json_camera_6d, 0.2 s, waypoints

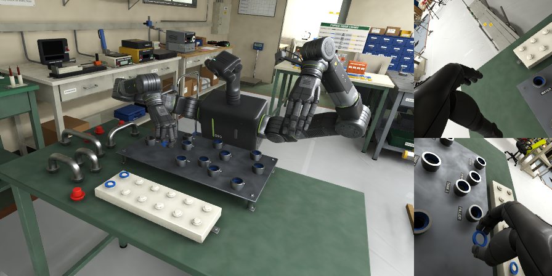R -148 16 989, -8 91 42, 65 37 -67, 25, tips 15 26 124, 24 65 125, 6 66 126, -9 41 57, -21 40 53. L 243 -41 782, -8 90 43, 44 -35 82, 96, tips 15 12 123, 21 -106 124, 4 -106 125, -13 -107 122, -28 -104 102. Base. Camera 1411, 8 -90 -43
{"right": {"position": [-0.148, 0.016, 0.989], "rotation": [0.758, -0.213, 0.616, 0.646, 0.368, -0.668], "gripper": 0.025, "thumb": [0.015, 0.026, 0.124], "index": [0.024, 0.065, 0.125], "middle": [0.006, 0.066, 0.126], "ring": [-0.009, 0.041, 0.057], "little": [-0.021, 0.040, 0.053]}, "left": {"position": [0.243, -0.041, 0.782], "rotation": [-0.892, -0.259, 0.369, 0.443, -0.351, 0.825], "gripper": 0.096, "thumb": [0.015, 0.012, 0.123], "index": [0.021, -0.106, 0.124], "middle": [0.004, -0.106, 0.125], "ring": [-0.013, -0.107, 0.122], "little": [-0.028, -0.104, 0.102]}, "base": [0.000, 0.000, 0.000]}

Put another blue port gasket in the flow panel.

{"right": {"position": [-0.118, -0.009, 1.051], "rotation": [0.628, -0.284, 0.724, 0.773, 0.327, -0.543], "gripper": 0.010, "thumb": [0.016, 0.041, 0.121], "index": [0.023, 0.060, 0.123], "middle": [0.006, 0.058, 0.123], "ring": [-0.010, 0.041, 0.057], "little": [-0.021, 0.041, 0.051]}, "left": {"position": [0.243, -0.041, 0.782], "rotation": [-0.893, -0.258, 0.370, 0.443, -0.351, 0.825], "gripper": 0.096, "thumb": [0.015, 0.012, 0.123], "index": [0.021, -0.106, 0.124], "middle": [0.004, -0.106, 0.125], "ring": [-0.013, -0.107, 0.122], "little": [-0.028, -0.104, 0.102]}, "base": [0.000, 0.000, 0.000]}
